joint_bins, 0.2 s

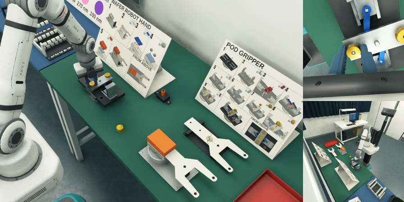R joints -24 36 118 1 27 130, 481 192 90, 0 0 -100, 96 -27 -1, 24. Torso joints 605. Base. Camera 24 -737 1142, 42 49 -76, 75 -66 0

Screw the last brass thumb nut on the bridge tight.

128 128 128 128 128 128 90 128 128 128 128
